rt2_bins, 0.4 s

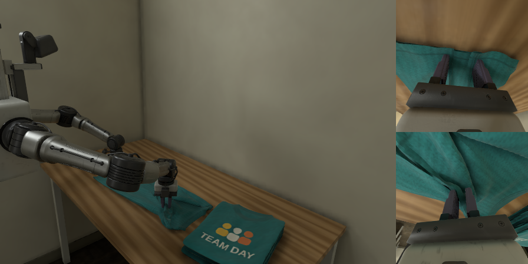R 453 -463 43, 1 0 -100, 63 -77 0, 18. L 534 14 18, 0 0 -100, 100 -6 0, 50. Base. Camera -271 -1211 690, 75 60 -29, 63 -77 3

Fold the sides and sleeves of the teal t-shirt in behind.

0 126 130 128 128 128 128 229 128 128 128 128 128 128 119 128 128 128
